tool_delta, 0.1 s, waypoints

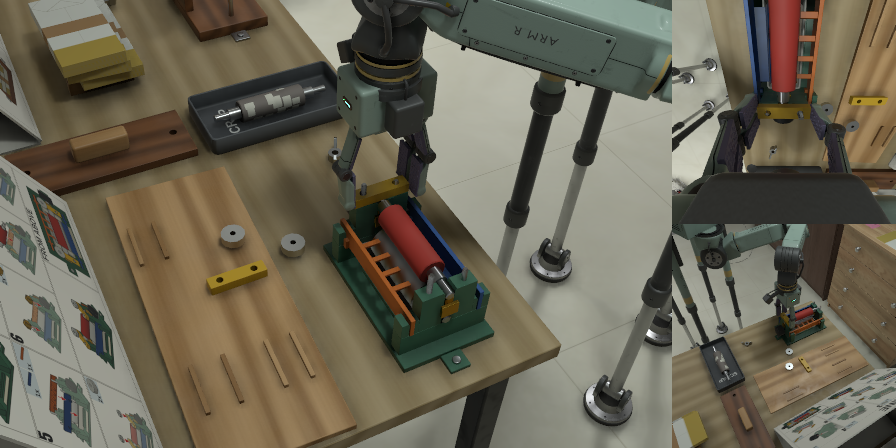R 61 631 674, 1 100 -1, -90 0 -44, 65. Camera 1514, 2 72 70, 100 -2 0

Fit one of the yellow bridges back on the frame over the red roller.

R500500499500499500511
